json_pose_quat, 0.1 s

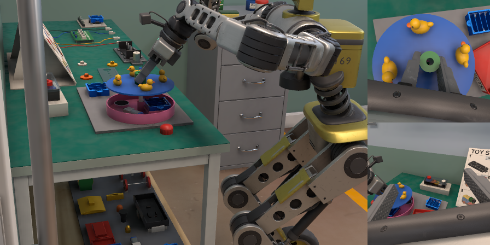R 420 -109 300, 77 64 -7, 63 -74 22, 110. L 486 167 105, 59 -8 -81, -13 -99 0, 27. Base. Camera 458 1466 514, -6 -92 -38, -100 5 3
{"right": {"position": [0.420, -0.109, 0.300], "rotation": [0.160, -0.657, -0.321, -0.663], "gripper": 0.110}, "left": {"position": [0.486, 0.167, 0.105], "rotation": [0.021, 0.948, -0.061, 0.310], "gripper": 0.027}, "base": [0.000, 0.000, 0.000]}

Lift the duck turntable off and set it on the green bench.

{"left": {"position": [0.507, 0.190, 0.121], "rotation": [0.015, 0.950, -0.041, 0.310], "gripper": 0.000}}
